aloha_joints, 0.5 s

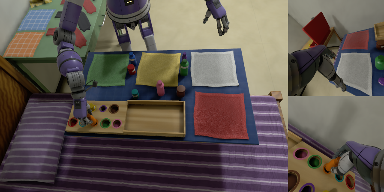R joints 48 41 -27 77 27 -61 37, 579 -370 92, 1 1 -100, 94 -35 1, 21, tips 14 25 124, 25 62 125, 6 60 125, -10 43 55. L joints 5 51 21 138 39 -95 42, 363 359 243, 0 0 -100, -94 -34 0, 96, tips 15 12 123, 21 -106 124, 4 -106 125, -13 -107 122. Torso joints 497. Base. Camera 1094 -92 992, -52 2 -85, 25 96 -13
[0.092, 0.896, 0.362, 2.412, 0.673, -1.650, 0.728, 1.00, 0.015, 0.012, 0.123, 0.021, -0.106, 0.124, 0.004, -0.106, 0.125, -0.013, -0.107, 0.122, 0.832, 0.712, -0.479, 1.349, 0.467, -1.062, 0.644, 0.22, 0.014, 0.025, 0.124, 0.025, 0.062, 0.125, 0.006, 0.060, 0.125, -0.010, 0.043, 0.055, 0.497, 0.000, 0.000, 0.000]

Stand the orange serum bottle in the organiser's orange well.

[0.092, 0.896, 0.362, 2.412, 0.673, -1.650, 0.728, 1.00, 0.015, 0.012, 0.123, 0.021, -0.106, 0.124, 0.004, -0.106, 0.125, -0.013, -0.107, 0.122, 0.821, 0.709, -0.479, 1.343, 0.461, -1.048, 0.648, 0.07, 0.018, 0.043, 0.119, 0.022, 0.052, 0.122, 0.005, 0.055, 0.123, -0.010, 0.042, 0.056, 0.497, 0.000, 0.000, 0.000]
